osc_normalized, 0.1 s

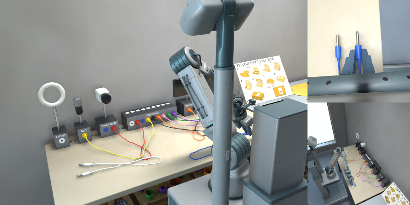R 313 -325 46, 2 -49 -87, -100 -4 0, 12. Base. Camera -633 593 703, 86 -37 -35, -41 -91 -6

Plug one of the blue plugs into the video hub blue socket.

[0.081, 0.103, 0.094, 0.002, -0.002, 0.081, 0.99, 0.000, 0.000, 0.000]
